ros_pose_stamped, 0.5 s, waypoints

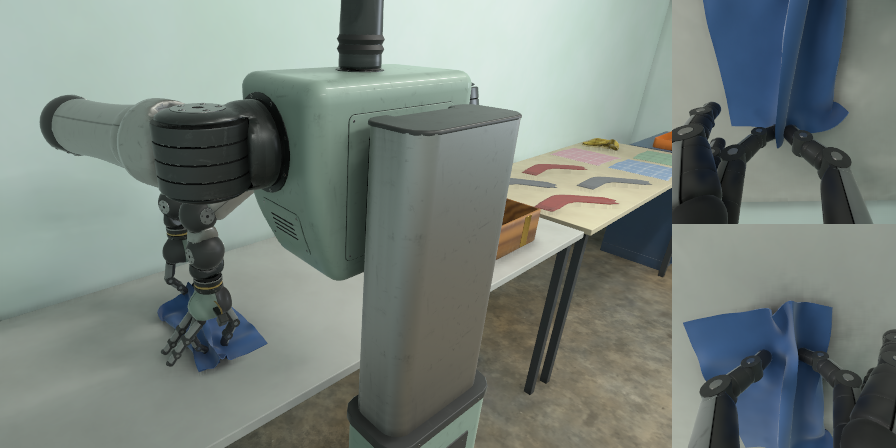R 357 142 21, 0 1 -100, 5 100 1, 27, tips 0 -23 145, 23 103 129, 0 22 146, -23 100 131. L 553 121 62, -1 0 -100, 8 100 0, 0, tips 0 8 145, 23 -77 145, 0 -9 146, -23 -78 145. Base. Camera -447 450 684, 71 -58 -41, -63 -78 2
right_pose: {position: {x: 0.3574, y: 0.1421, z: 0.0211}, orientation: {x: -0.027, y: -1.000, z: -0.007, w: 0.000}}
right_gripper: {position: 0.0274}
right_thumb: {thumb_x: 0.0000, thumb_y: -0.0233, thumb_z: 0.1447}
right_index: {index_x: 0.0230, index_y: 0.1028, index_z: 0.1287}
right_middle: {middle_x: 0.0000, middle_y: 0.0218, middle_z: 0.1463}
right_ring: {ring_x: -0.0230, ring_y: 0.1002, ring_z: 0.1314}
left_pose: {position: {x: 0.5535, y: 0.1208, z: 0.0621}, orientation: {x: -0.040, y: -0.999, z: -0.001, w: 0.005}}
left_gripper: {position: 0.0000}
left_thumb: {thumb_x: 0.0000, thumb_y: 0.0079, thumb_z: 0.1447}
left_index: {index_x: 0.0230, index_y: -0.0772, index_z: 0.1447}
left_middle: {middle_x: 0.0000, middle_y: -0.0091, middle_z: 0.1462}
left_ring: {ring_x: -0.0230, ring_y: -0.0782, ring_z: 0.1448}
base: {forward: 0.0000, left: 0.0000, turn_left: 0.000}

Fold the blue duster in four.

right_pose: {position: {x: 0.3570, y: 0.1420, z: 0.0201}, orientation: {x: -0.028, y: -1.000, z: -0.012, w: 0.001}}
right_gripper: {position: 0.0132}
right_thumb: {thumb_x: 0.0000, thumb_y: -0.0151, thumb_z: 0.1447}
right_index: {index_x: 0.0230, index_y: 0.1030, index_z: 0.1285}
right_middle: {middle_x: 0.0000, middle_y: 0.0145, middle_z: 0.1464}
right_ring: {ring_x: -0.0230, ring_y: 0.1027, ring_z: 0.1291}
left_thumb: {thumb_x: 0.0000, thumb_y: -0.0168, thumb_z: 0.1307}
left_index: {index_x: 0.0230, index_y: -0.0773, index_z: 0.1446}
left_middle: {middle_x: 0.0000, middle_y: 0.0276, middle_z: 0.1226}
left_ring: {ring_x: -0.0230, ring_y: -0.0779, ring_z: 0.1449}
